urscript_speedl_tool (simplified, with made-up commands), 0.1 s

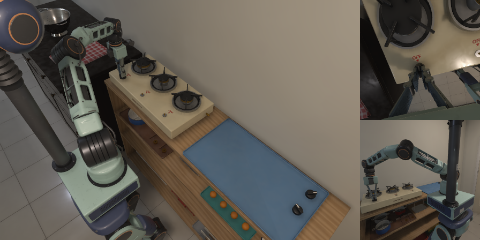R -318 863 1092, 0 100 0, 65 1 -76, 11. Base. Camera 980, 1 76 65, 100 -1 0

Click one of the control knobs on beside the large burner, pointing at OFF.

speedl(in_tool([0.000, 0.000, 0.000, 0.00, -0.04, 0.00]), a=5)
rq_move(211)
set_base([0.000, 0.000, 0.00])
